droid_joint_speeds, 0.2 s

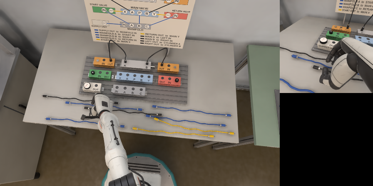R joints -28 9 132 -39 -9 86, 524 330 41, -3 52 -85, 100 -2 -4, 8, tips 25 46 154, 25 88 157, 9 62 105, -14 57 94, -31 55 85. Torso joints 469. Base. Camera 233 10 1230, 32 3 -95, 9 -100 0

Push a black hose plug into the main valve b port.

[-0.11, 0.10, -0.02, 0.98, -0.10, -0.91, 0.94, 0.000, 0.000, 0.000, 0.000, 0.000, 0.000, 0.000, 0.000, 0.000, 0.000, 0.000, 0.000, 0.000, 0.000, 0.000, 0.000, 0.000, 0.000, 0.00]
